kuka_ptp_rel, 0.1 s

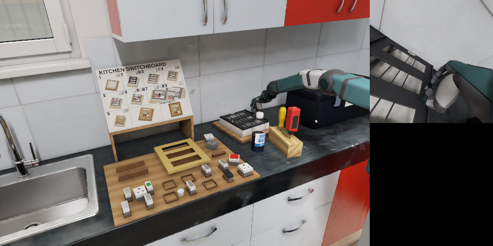R joints 96 78 37 23 5, -10 -808 70, 4 -10 -99, -18 -98 9, 8, tips 18 31 106, 18 63 108, 6 43 73. Torso joints 698. Base. Camera 871 258 652, -34 -84 -42, -92 40 -6

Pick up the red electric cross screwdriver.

PTP_REL {A1 -0.08, A2 -0.09, A3 -0.11, A4 0.22, A5 0.06}
